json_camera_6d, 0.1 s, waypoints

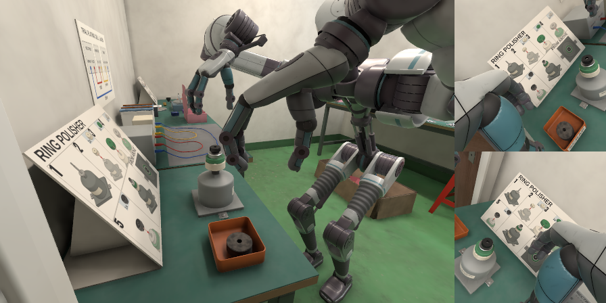R -42 -142 667, -1 93 38, -82 21 -54, 100, tips 21 -3 153, 34 118 154, 9 118 154. L 67 11 351, -2 93 37, 99 6 -10, 64, tips 21 -16 153, 30 -100 155, 6 -100 155. Camera 373, 1 -93 -37
{"right": {"position": [-0.042, -0.142, 0.667], "rotation": [0.579, 0.314, -0.753, -0.816, 0.208, -0.540], "gripper": 0.100, "thumb": [0.021, -0.003, 0.153], "index": [0.034, 0.118, 0.154], "middle": [0.009, 0.118, 0.154]}, "left": {"position": [0.067, 0.011, 0.351], "rotation": [0.114, -0.367, 0.923, 0.993, 0.058, -0.100], "gripper": 0.064, "thumb": [0.021, -0.016, 0.153], "index": [0.030, -0.100, 0.155], "middle": [0.006, -0.100, 0.155]}}

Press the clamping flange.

{"right": {"position": [-0.042, -0.141, 0.666], "rotation": [0.577, 0.313, -0.755, -0.817, 0.212, -0.537], "gripper": 0.099, "thumb": [0.021, -0.003, 0.153], "index": [0.034, 0.118, 0.154], "middle": [0.009, 0.118, 0.154]}, "left": {"position": [0.067, 0.012, 0.350], "rotation": [0.113, -0.370, 0.922, 0.994, 0.050, -0.102], "gripper": 0.064, "thumb": [0.022, -0.015, 0.153], "index": [0.030, -0.099, 0.155], "middle": [0.006, -0.100, 0.155]}}
